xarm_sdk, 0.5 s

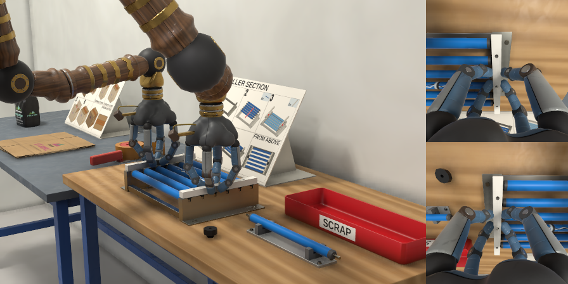R 574 1 78, 0 0 -100, 70 71 0, 25, tips 0 -22 178, 23 1 177, 1 23 178, -21 -1 178. L 573 316 78, 0 0 -100, -71 70 0, 25, tips 0 23 178, 23 -1 177, 1 -22 177, -22 1 177. Base. Camera -309 -1430 582, 51 83 -23, 85 -53 -2
right.set_servo_cartesian([574.0, 1.3, 77.5, 180.0, -0.1, 135.5])
right.set_gripper_position(110)
right.move_thumb(0.0, -21.7, 178.1)
right.move_index(23.4, 1.3, 177.5)
right.move_middle(1.0, 23.3, 178.1)
right.move_ring(-20.9, -1.3, 177.7)
left.set_servo_cartesian([573.1, 315.8, 78.0, 179.9, -0.2, -134.6])
left.set_gripper_position(110)
left.move_thumb(0.0, 22.5, 177.6)
left.move_index(23.1, -1.1, 177.1)
left.move_middle(1.3, -22.5, 176.8)
left.move_ring(-21.7, 1.4, 176.7)
base.move(0.0, 0.0, 0.0)

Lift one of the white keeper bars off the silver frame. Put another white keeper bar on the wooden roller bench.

right.set_servo_cartesian([574.0, 1.7, 84.9, 180.0, -0.1, 135.4])
right.set_gripper_position(44)
right.move_thumb(0.0, -13.5, 174.2)
right.move_index(12.2, -1.5, 172.5)
right.move_middle(-0.5, 11.7, 172.4)
right.move_ring(-11.1, 1.6, 172.8)
left.set_servo_cartesian([573.0, 315.9, 81.6, 180.0, -0.3, -134.4])
left.set_gripper_position(47)
left.move_thumb(0.0, 15.6, 174.0)
left.move_index(14.5, 2.4, 173.0)
left.move_middle(-0.9, -14.6, 173.0)
left.move_ring(-13.7, -1.6, 172.7)
base.move(0.1, -0.2, 0.0)
